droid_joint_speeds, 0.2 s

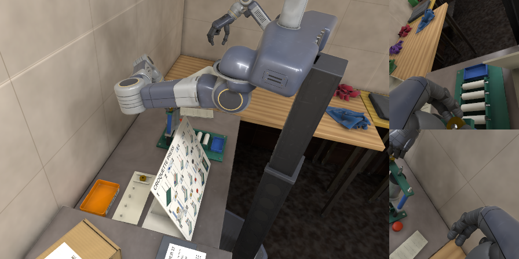R joints 82 72 -54 90 96 -97 -40, 421 -403 1239, 0 0 -100, 71 71 0, 42, tips 15 18 125, 24 76 125, 7 75 125, -10 41 66, -22 39 59. L joints 17 74 -94 68 114 -77 -89, 426 -8 1043, -1 0 -100, 69 72 0, 13, tips 26 -35 123, 23 -62 124, 5 -64 124, -10 -43 56, -22 -42 51. Torso joints 756. Base. Camera -123 825 1744, 34 -69 -63, -85 -52 10

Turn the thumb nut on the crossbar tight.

[-0.01, 0.00, 0.00, -0.02, 0.00, 0.00, -0.01, 0.56, 0.000, 0.000, 0.000, 0.000, 0.000, 0.000, 0.000, 0.000, 0.000, 0.000, 0.000, 0.000, 0.000, 0.000, 0.000, -0.08, 0.00, 0.02, -0.12, 0.02, -0.11, -0.15, 0.99, 0.046, -0.015, -0.002, -0.002, 0.014, -0.002, 0.000, 0.016, -0.003, 0.000, 0.000, 0.000, 0.000, 0.000, 0.000, 0.000, -0.001, -0.001, 0.00]
